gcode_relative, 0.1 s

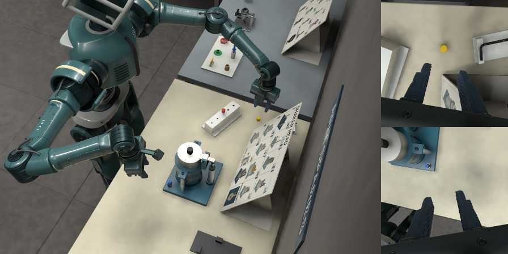R 361 -359 1170, 15 21 -97, 37 -92 -14, 34. L 611 220 967, 2 0 -100, 98 -20 1, 40. Base. Camera 722 -956 2294, -21 57 -79, 92 38 3

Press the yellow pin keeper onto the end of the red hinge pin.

G4 P0
